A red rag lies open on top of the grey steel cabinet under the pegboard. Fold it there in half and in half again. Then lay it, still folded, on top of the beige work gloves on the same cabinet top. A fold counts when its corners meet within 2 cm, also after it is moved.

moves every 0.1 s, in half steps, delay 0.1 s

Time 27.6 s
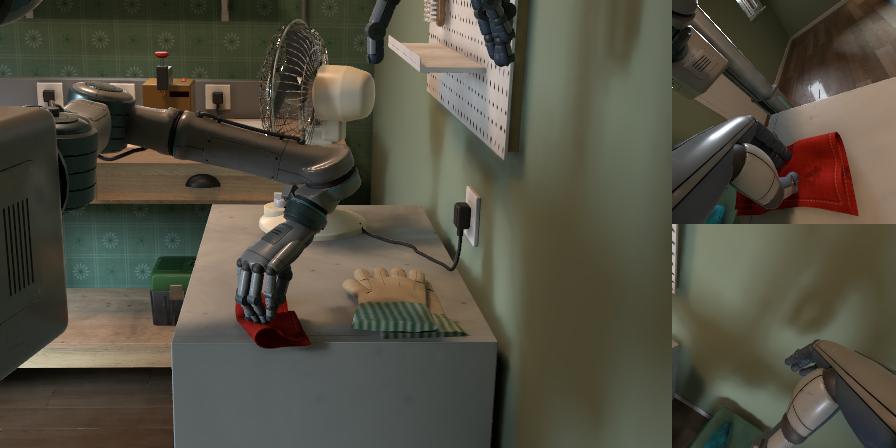C516 R523516469499600500600501504093t515490622i521603619m504605623r487605619l472601598e441493406 L475618566500600499581501559018t517467621i521433623m504435622r488438619l473436608e416551579

L504504498500518500500
L505504497500520500500
L503504497502520501500
L503504497502516501500
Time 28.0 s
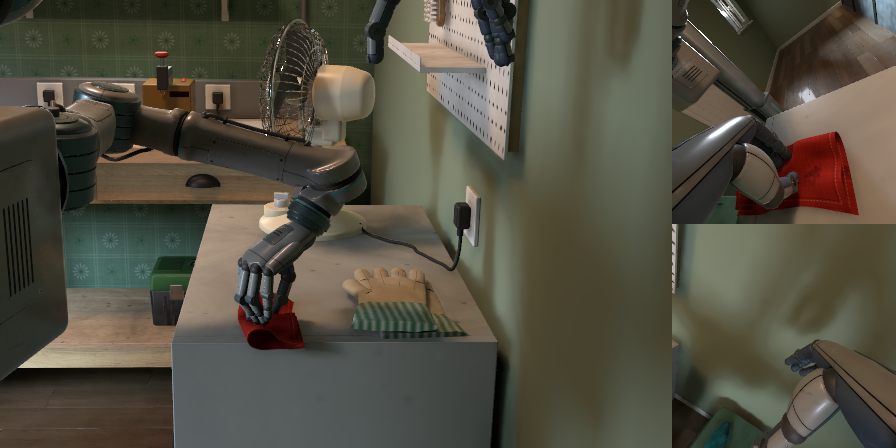C516 R523516469499600500600501504093t515490622i521603619m504605623r487605619l472601598e441493406 L475618566499600500588501547018t517467621i521433623m504435622r488438619l473436608e419551579

hold
hold
hold
hold
L501482496500494500500
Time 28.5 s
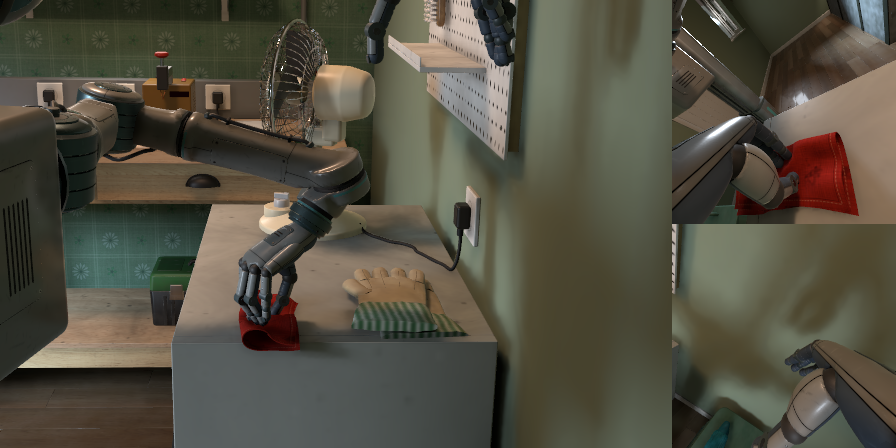C516 R523516469499600500600501504093t515490622i521603619m504605623r487605619l472601598e441493406 L475618565499600500590501544018t517467621i521433623m504435622r488438619l473436608e419551579

L501462490498486499500
L500470487500476497500r500501500l500501500
L500488482501468498500t499505500i500498500m500497500r500492500l500494500
L502496483501464498500
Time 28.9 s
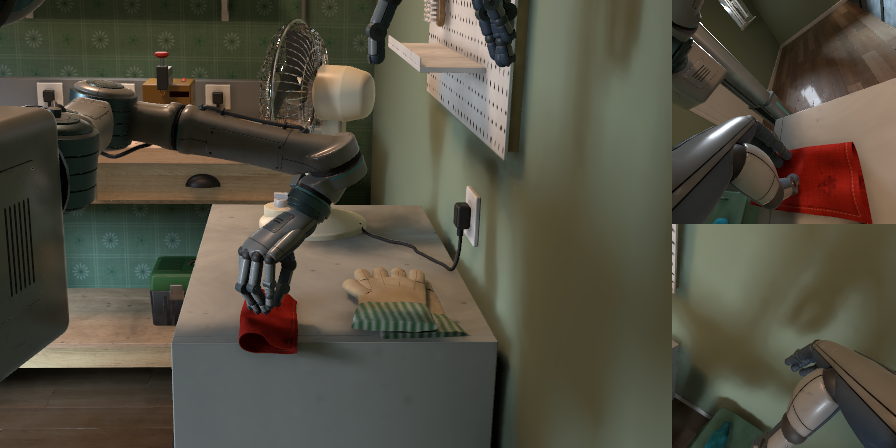C516 R523516469499600500600501504093t515490622i521603619m504605623r487605619l472601598e441493406 L476612562501600500581499559022t516470622i521433623m504433623r487437619l473436608e416550579

L503500487500464500500
L504500490500464500500t500502500l500496500
L502500489501464498500l500498500
L502500489501464498500
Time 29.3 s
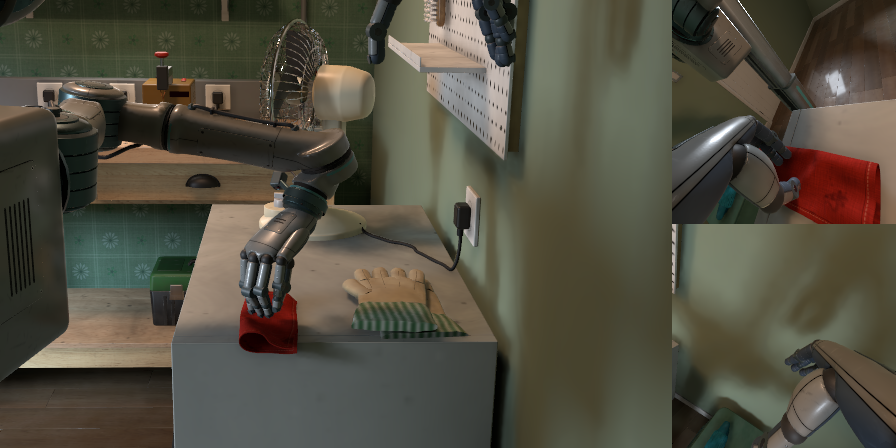C516 R523516469499600500600501504093t515490622i521603619m504605623r487605619l472601598e441493406 L476612560501600501562498579027t515474622i521431623m504431623r487430619l473429608e412550579

L501500490500464500500l499499500
L502500491498464499500
L502500491498464499500l499499500
L504500490500464500500l500499500
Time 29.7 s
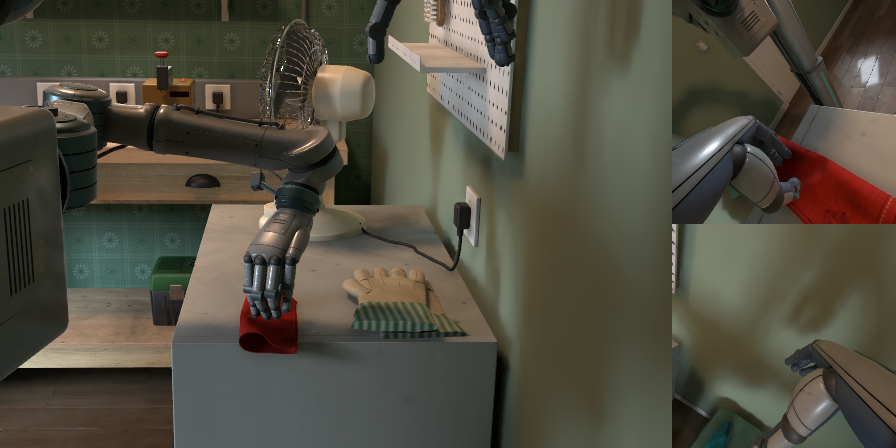C516 R523516469499600500600501504093t515490622i521603619m504605623r487605619l472601598e441493406 L477612557501600502538498593028t515474622i521431623m504431623r487430619l472428608e407551578

L503500487501464498500
L503500487501464498500
L503500484501462498500
L505500473503464500500
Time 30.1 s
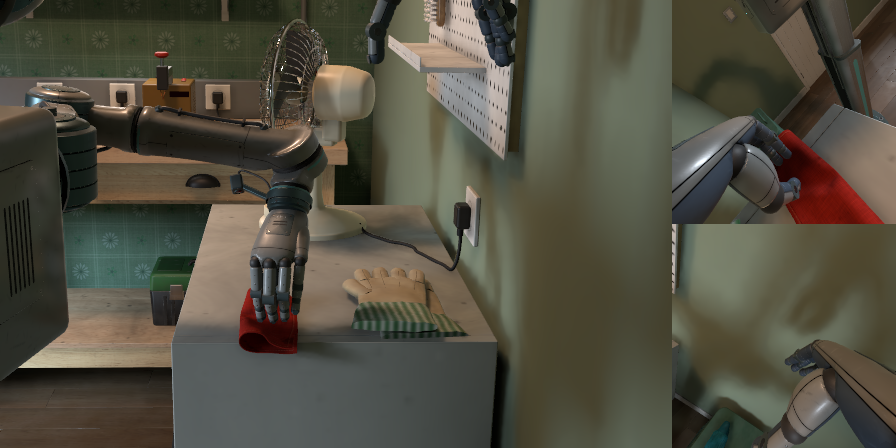C516 R523516469499600500600501504093t515490622i521603619m504605623r487605619l472601598e441493406 L478612554500600503510497599028t515474622i521431623m504431623r487430619l472427608e400552577

L507500461506468500500
L507506446517480499500
L504514435530494499500
L503520444536500502500
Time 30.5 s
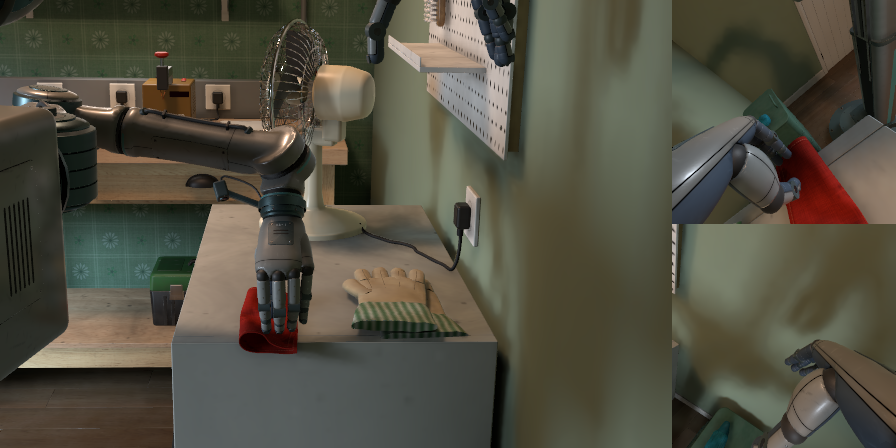C516 R523516469499600500600501504093t515490622i521603619m504605623r487605619l472601598e441493406 L479614544499599516495484599028t515474622i521431623m504431623r487430619l472427608e399551576

L502520464536500502500
L500520482536500502500
L499520492536500502500
L500520497536500502500
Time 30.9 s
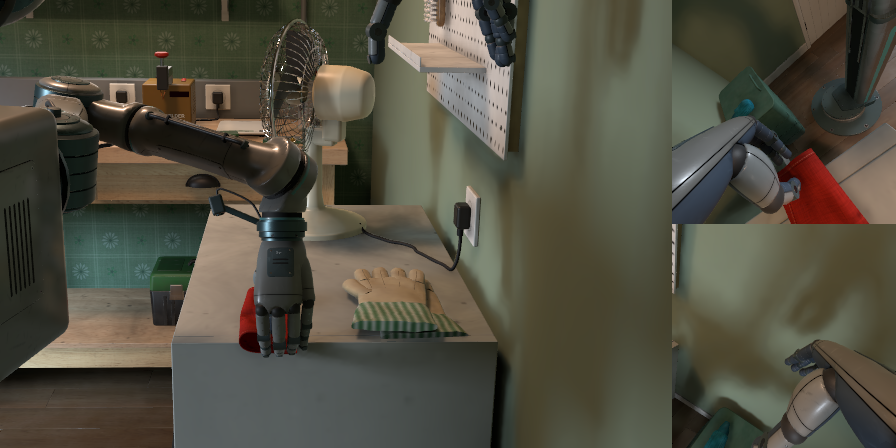C516 R523516469499600500600501504093t515490622i521603619m504605623r487605619l472601598e441493406 L479618540497590543495457590028t515474622i521431623m504431623r487430619l472427608e408548578

L500518500536500502500
L500516500537500500500
L500514503536500502500
L499512504536500502500
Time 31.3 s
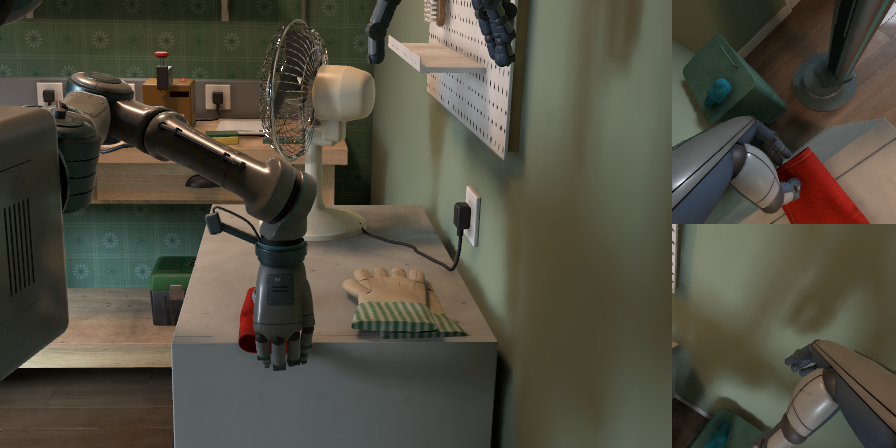C516 R523516469499600500600501504093t515490622i521603619m504605623r487605619l472601598e441493406 L479621541496575566496434575028t515474622i521431623m504431623r487430619l472427608e418548579

L500512506536500502500
L500508506528500501500
L500504506521500500500
L500502503513500500500
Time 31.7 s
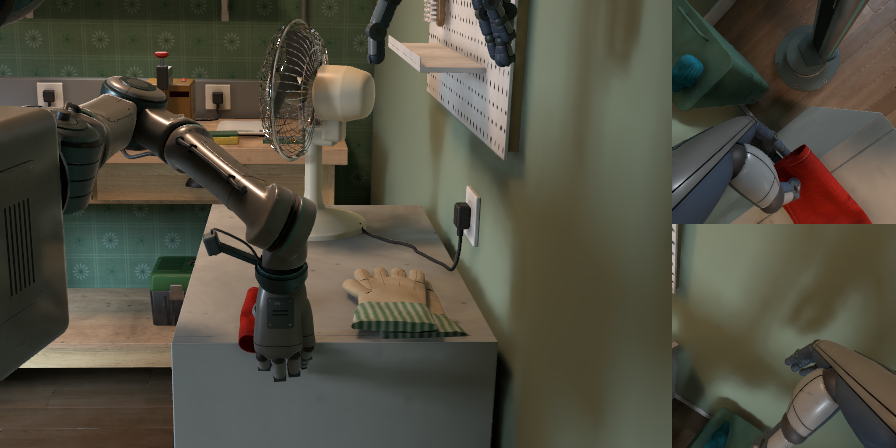C516 R523516469499600500600501504093t515490622i521603619m504605623r487605619l472601598e441493406 L479622543496559581496419559028t515474622i521431623m504431623r487430619l472427608e428549579

hold
hold
L500498500t500495500i500503500m500505500r500504500l500502500
L500494500
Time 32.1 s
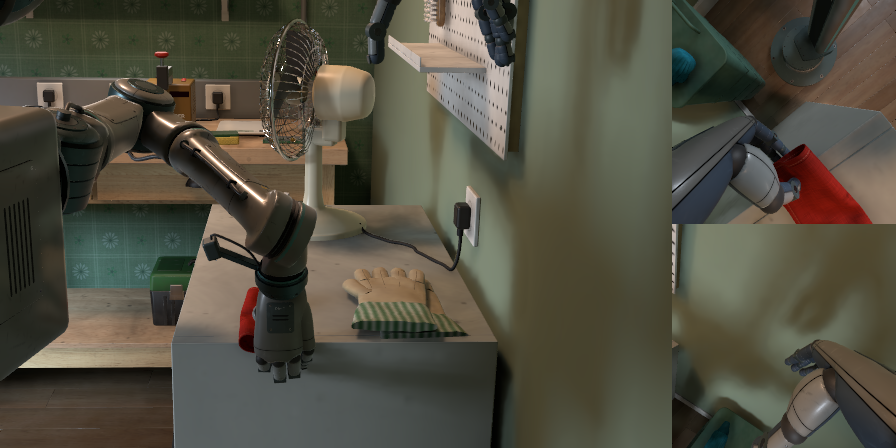C516 R523516469499600500600501504093t515490622i521603619m504605623r487605619l472601598e441493406 L479622543496557582496418557026t515473622i521431623m504432623r488431619l472428608e430550579

L498492499t500495500i500503500m500505500r500504500l500503500
L498492499t500496500i500503500m500505500r500504500l500503500
L498494499t500496500i500503500m500505500r500504500l500503500
L500494500t500496500i500503500m500505500r500504500l500504500
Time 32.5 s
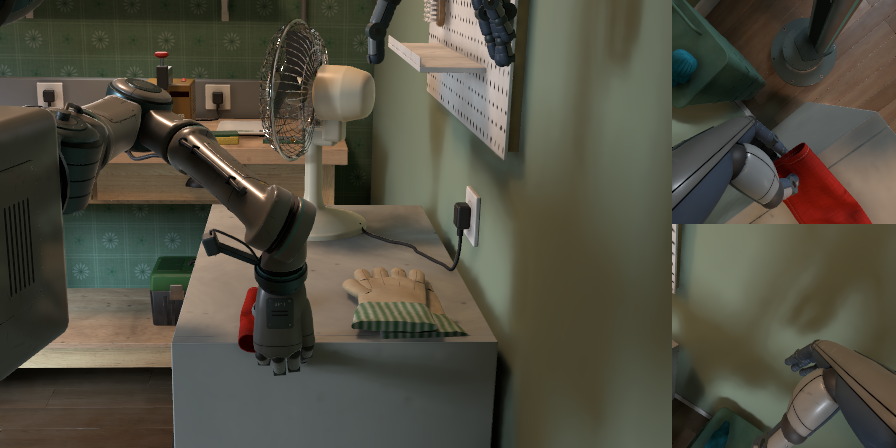C516 R523516469499600500600501504093t515490622i521603619m504605623r487605619l472601598e441493406 L479621543496557582496418557015t515467622i521436623m504439623r488436619l472431608e429549579

L500494500t500496500i500504500m500505500r500504500
L500496500t500496500i500504499m500505500r500504500l500506500
L500498500i500504499m500505500r500504500l500507500
Lt500496500m500505500r500504500l500507500
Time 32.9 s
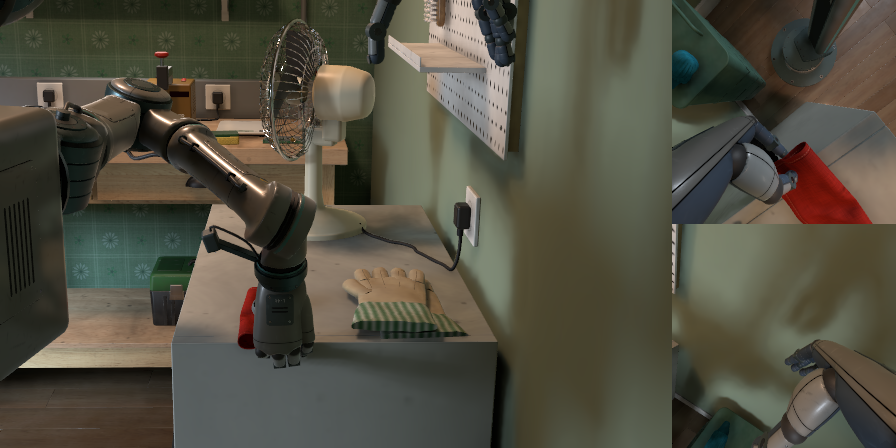C516 R523516469499600500600501504093t515490622i521603619m504605623r487605619l472601598e441493406 L479620543496557582496418557005t515463622i521440622m504445623r488441619l472438608e429549579

L500498500t500496500i500499500m500505500r500504500l500507499
L500494500t500496500m500505500r500504500l500506499
L499474507497500500500t500495500m500505500r500504500l500505499
L498450514493500499500t499495499i500495501r500504500l500501500
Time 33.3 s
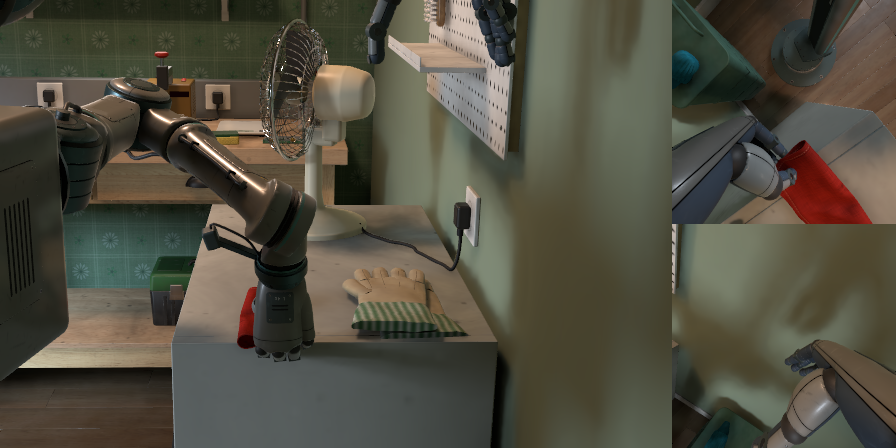C516 R523516469499600500600501504093t515490622i521603619m504605623r487605619l472601598e441493406 L479617543496558581496418558000t516460623i521439622m504450624r487446619l472446607e427549579

L498438524484500500500t499494499i500495501r500504500
L498438533474500499500t499493499r500504500l500501500
L498454533469500499500r500504500l500505499
L499468528466500500500t500494497i500503500m501505498r500499500l500502500
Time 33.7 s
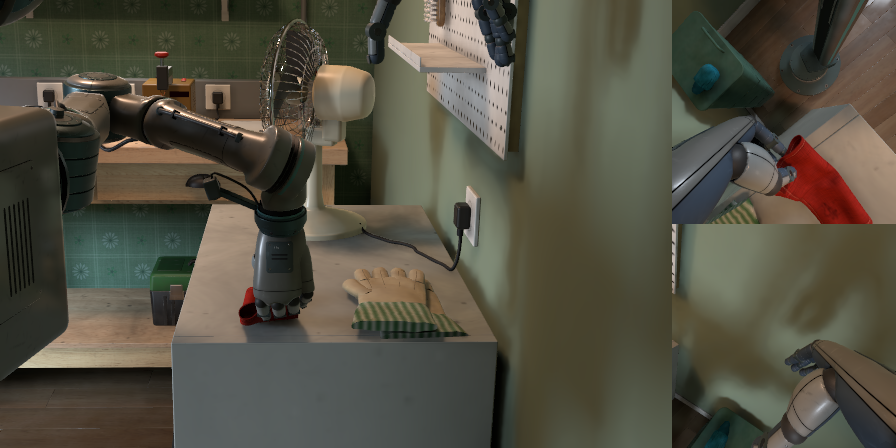C516 R523516469499600500600501504093t515490622i521603619m504605623r487605619l472601598e441493406 L478605549497572570496430571000t516457623i521435623m503449625r487451619l472447607e412547579

L501480527466500500500t500488494i500507499m501507496r500499500l500501500
L501484527464500498500t501484492i499509498m501508496
L499486528464500498500
L498488530464500498500
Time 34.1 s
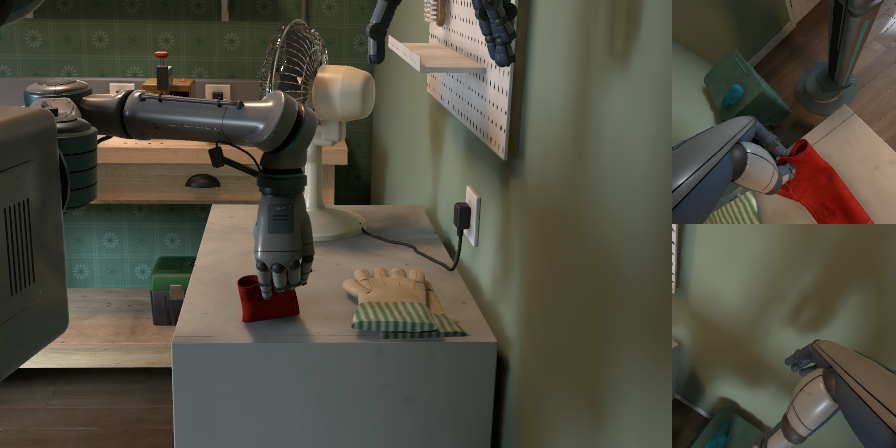C516 R523516469499600500600501504093t515490622i521603619m504605623r487605619l472601598e441493406 L478602554498588548495452588000t517453621i521438623m503450624r487450619l472448607e401550577

L498490533464500498500
L498490536466500500500
L497492537466500500500
L498496536464500498500
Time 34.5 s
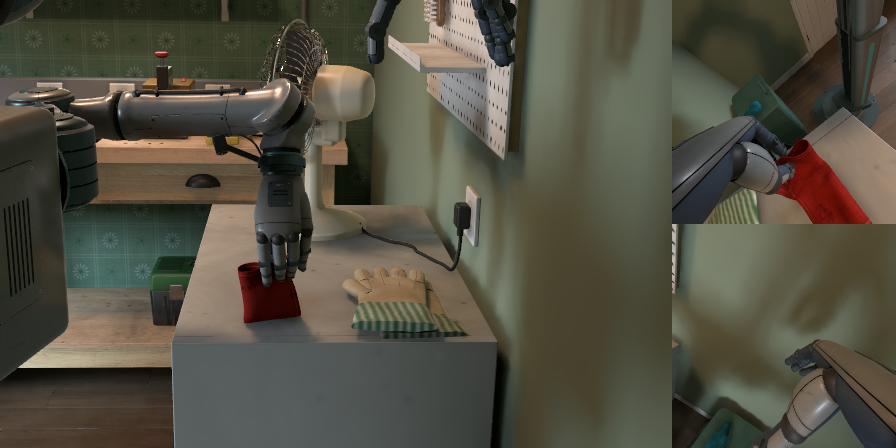C516 R523516469499600500600501504093t515490622i521603619m504605623r487605619l472601598e441493406 L478600560499597523495477597000t517453621i521438623m503450624r487450619l472448607e397552576

L499498538466500497500
L500502537467500498500
L499504531473500501500
L499504523479500500500
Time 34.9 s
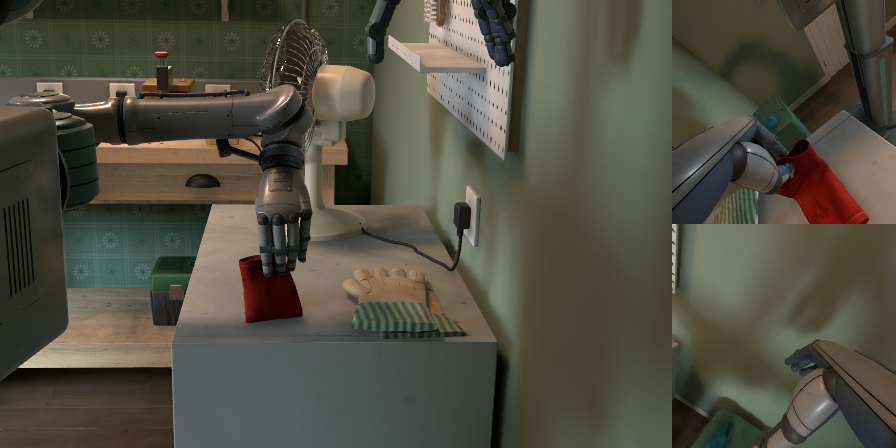C516 R523516469499600500600501504093t515490622i521603619m504605623r487605619l472601598e441493406 L478600567500600498495502600000t517453621i521438623m503450624r487450619l472448607e398554576

L500502513
L500500503497500500500
hold
hold
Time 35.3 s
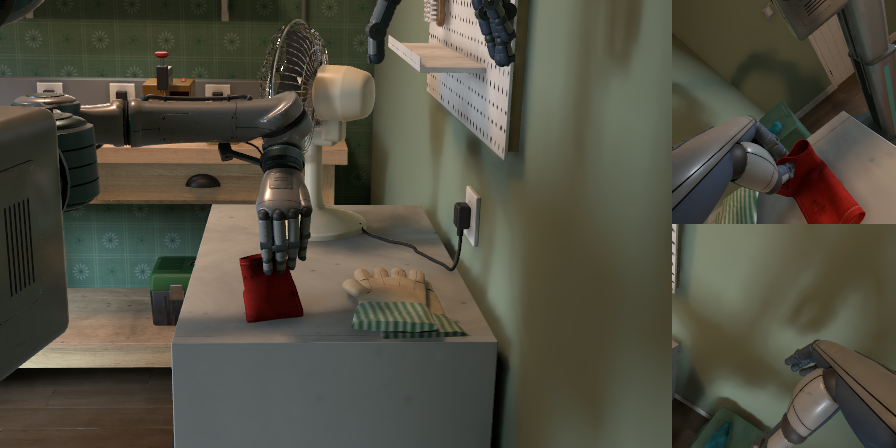C516 R523516469499600500600501504093t515490622i521603619m504605623r487605619l472601598e441493406 L478600568501600493495507600000t517453621i521438623m503450624r487450619l472448607e398554576

L501502508493496499500
L501504517483492498500
L502510525476488498500
L501518533470488498500
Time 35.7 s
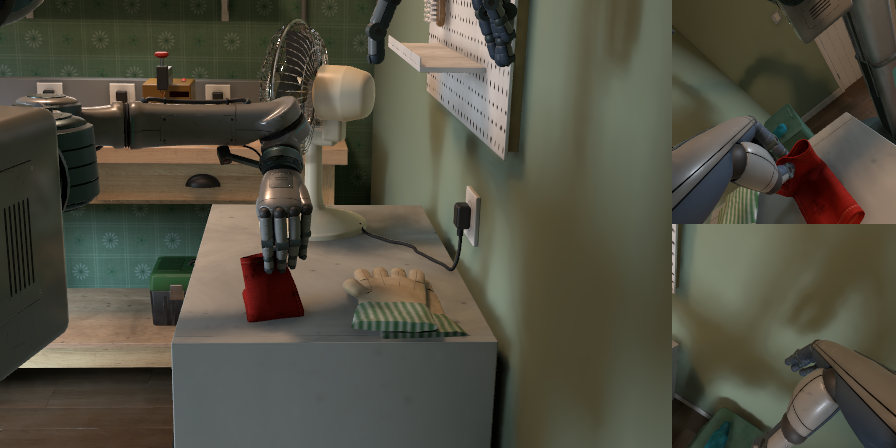C516 R523516469499600500600501504093t515490622i521603619m504605623r487605619l472601598e441493406 L478601571502598482489518598000t517453621i521438623m503450624r487450619l472448607e399555576

L500528540467490495500
L499536544469492497500
L499540541474494496500
L500540534481498497500
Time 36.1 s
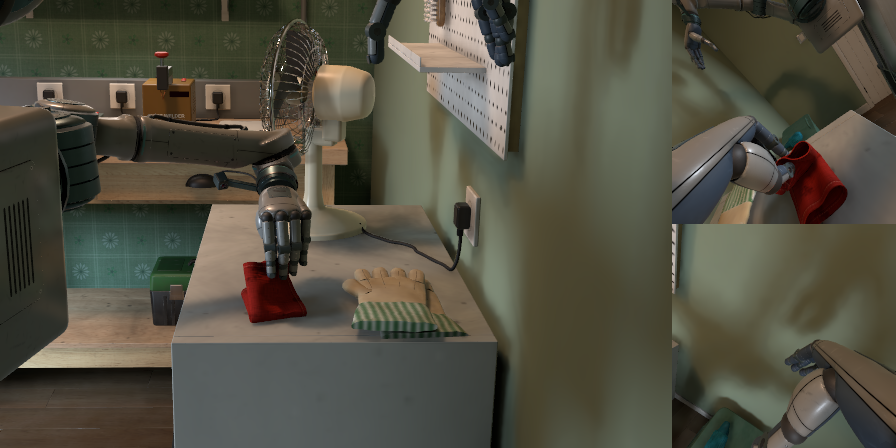C516 R523516469499600500600501504093t515490622i521603619m504605623r487605619l472601598e441493406 L478608579507591460484541590000t517453621i521438623m503450624r487450619l472448607e405557578

L498536527487500497500
L497530519493500499500
L498516509
L499504504500500500500
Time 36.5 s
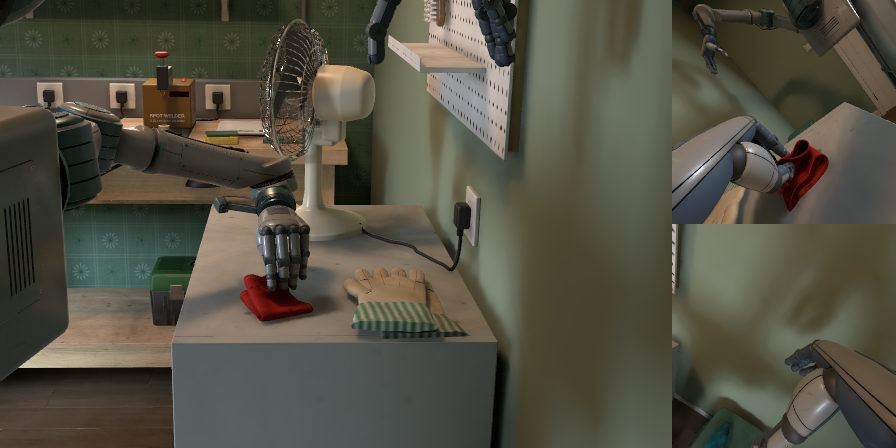C516 R523516469499600500600501504093t515490622i521603619m504605623r487605619l472601598e441493406 L477614583508588453485547587000t517453621i521438623m503450624r487450619l472448607e411558579

L499500502
hold
hold
L499500507
L498500514
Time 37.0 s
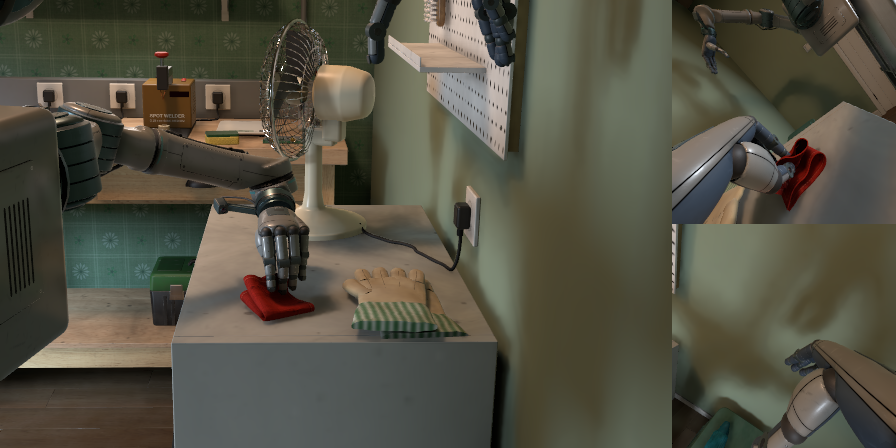C516 R523516469499600500600501504093t515490622i521603619m504605623r487605619l472601598e441493406 L477614583508588454485547587000t517453621i521438623m503450624r487450619l472448607e411558579

hold
hold
hold
L497498503500496500500t500491495i500506499m502505497r500498500l500498500
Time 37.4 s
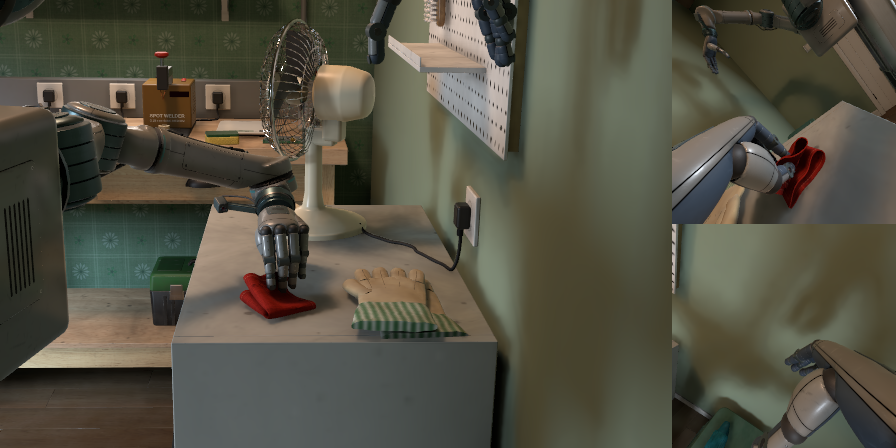C516 R523516469499600500600501504093t515490622i521603619m504605623r487605619l472601598e441493406 L477614585508588454485547587000t517453621i521438623m503450624r487450619l472448607e412558579

L496496505500492500500t499503499i500501500m501493500r500493501l499492501
L495496506500490500500t498516501i500495500m501485499r500484501l499485501
L493492508500492500500t497521501i500494500m500482499r500484500l500483501
L488486514507492501500t498519501i500494500l501489500
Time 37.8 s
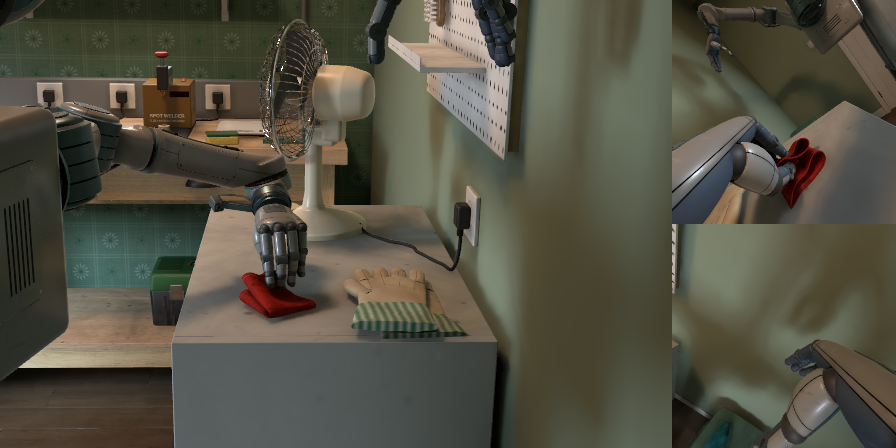C516 R523516469499600500600501504093t515490622i521603619m504605623r487605619l472601598e441493406 L476614586510588454480547586008t516461621i521436623m504440624r487439620l472438608e409558578

L486480517515492505500t499510500r500494499l501494500
L488472514522490506500t500503500
L496466505526490507500
L511460496528490508500
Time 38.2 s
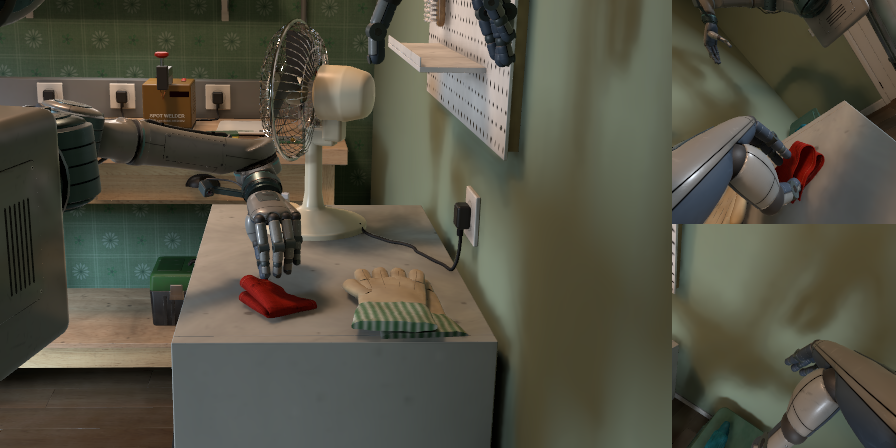C516 R523516469499600500600501504093t515490622i521603619m504605623r487605619l472601598e441493406 L474609590510594466473535589028t515474621i521431623m504431623r487431619l473429608e401555577

L523460488526488509500l500499500
L530466484520490507500
L530474484516494506500
L519486490510496504500
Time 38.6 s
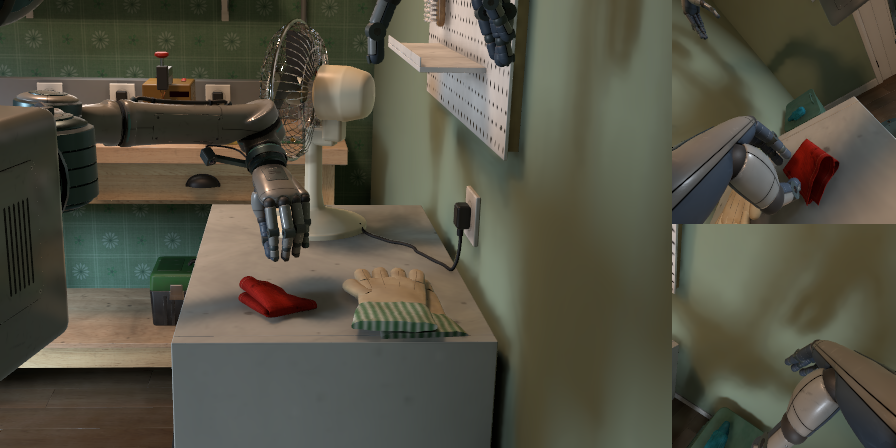C516 R523516469499600500600501504093t515490622i521603619m504605623r487605619l472601598e441493406 L479601588506599484464517592028t515474622i521431623m504431623r487430619l473428608e399552576

L507496498
hold
hold
hold
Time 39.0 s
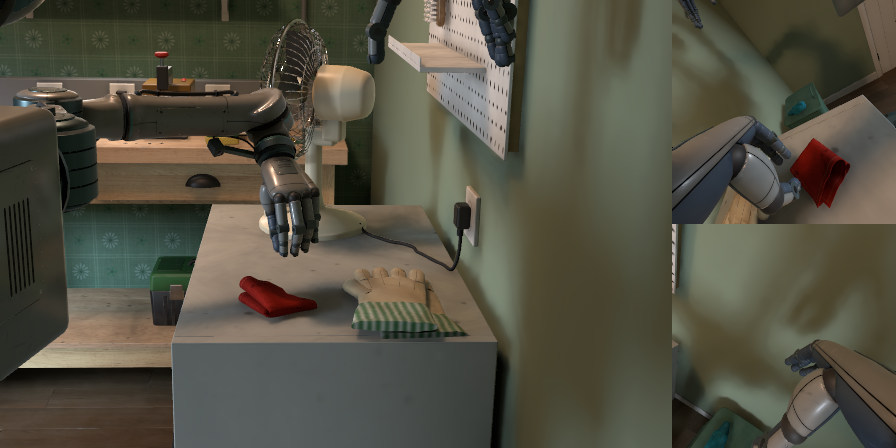C516 R523516469499600500600501504093t515490622i521603619m504605623r487605619l472601598e441493406 L480600587505599487463514592028t515474622i521431623m504431623r487430619l473428608e399552576

Le503474500
Le507452501
Le507450498
Le510454498
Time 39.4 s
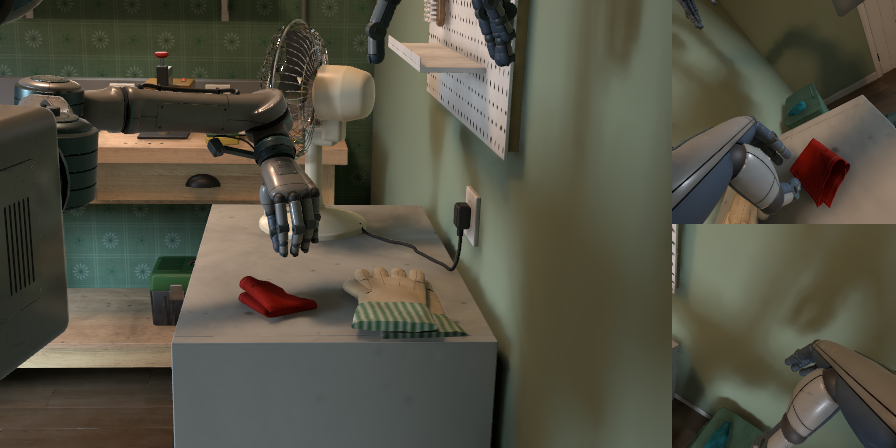C516 R523516469499600500600501504093t515490622i521603619m504605623r487605619l472601598e441493406 L480600587505599487463514592028t515474622i521431623m504431623r487430619l473428608e400544576

L501500498e510452495
Le515450495
Le518452494
Le519454493
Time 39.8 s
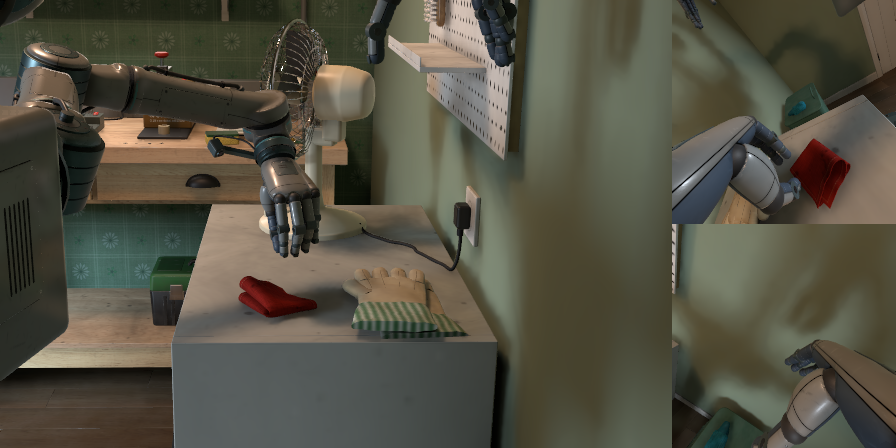C516 R523516469499600500600501504093t515490622i521603619m504605623r487605619l472601598e441493406 L480600587505599488463514592028t515474622i521431623m504431623r487430619l473428608e403534575

Le523454491
L498502499e526458491
Le528458489
Le530460489
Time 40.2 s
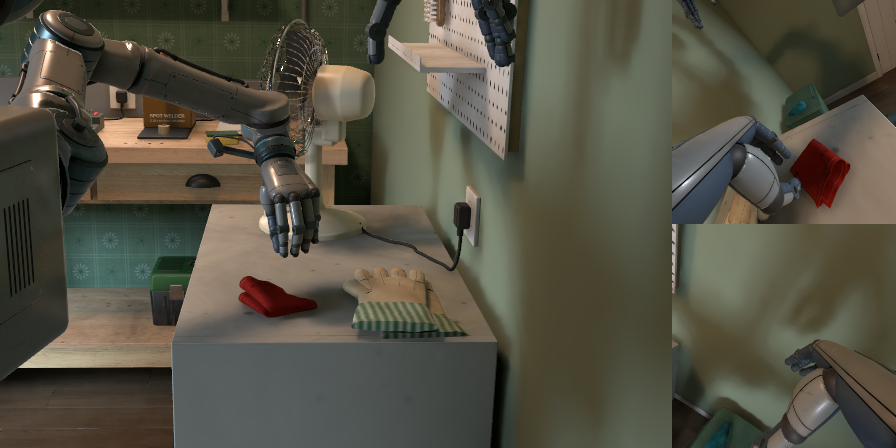C516 R523516469499600500600501504093t515490622i521603619m504605623r487605619l472601598e441493406 L480600587505599488463513592028t515474622i521431623m504431623r487430619l473428608e408524573

L500500500498500499500e535462488
Le536464486
Le539466486
Le540468484
